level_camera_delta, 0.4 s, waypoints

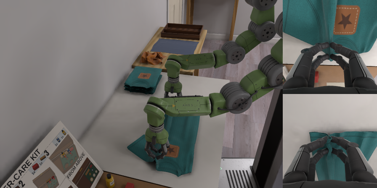R 131 883 1167, 0 100 0, 97 0 -24, 0, tips 18 -9 145, 18 7 144, -18 8 144, -18 -9 145. L 24 860 779, 0 100 0, 95 0 -30, 0, tips 19 7 145, 18 -8 145, -18 -8 145, -18 8 145. Base. Camera 916, -3 57 82, 100 5 0

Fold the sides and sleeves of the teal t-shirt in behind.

R517475499500504499500t500529481i500460469m500460469r500542468 L507491498t500471480i500542467m500542467r500459468
